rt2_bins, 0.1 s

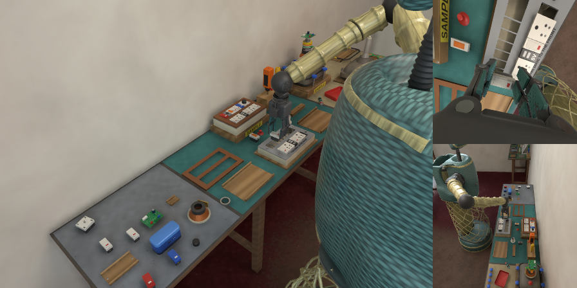R 617 -183 124, 1 0 -100, -96 -28 -1, 45. Camera -212 623 933, 68 -40 -61, -55 -84 -6

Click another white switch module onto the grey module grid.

0 127 108 128 127 128 125 176
